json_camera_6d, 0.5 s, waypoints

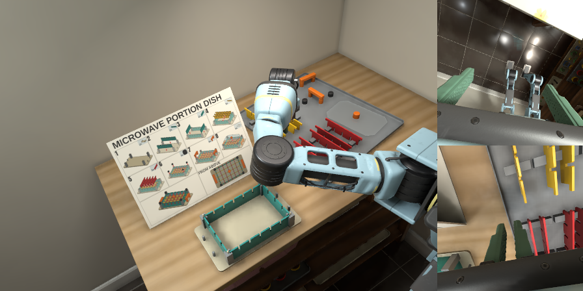R 217 -49 1160, 13 70 70, 80 -49 34, 13. L 503 440 406, 13 70 70, -64 -48 60, 110. Base. Camera 905, -13 -70 -70
{"right": {"position": [0.217, -0.049, 1.160], "rotation": [-0.579, -0.517, 0.631, 0.805, -0.487, 0.339], "gripper": 0.013}, "left": {"position": [0.503, 0.440, 0.406], "rotation": [-0.759, 0.524, -0.386, -0.639, -0.485, 0.598], "gripper": 0.110}, "base": [0.000, 0.000, 0.000]}

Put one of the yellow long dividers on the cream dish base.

{"right": {"position": [0.178, -0.122, 1.249], "rotation": [-0.601, -0.508, 0.617, 0.788, -0.507, 0.349], "gripper": 0.014}, "left": {"position": [0.503, 0.440, 0.406], "rotation": [-0.759, 0.524, -0.386, -0.638, -0.484, 0.598], "gripper": 0.110}, "base": [0.000, 0.000, 0.000]}
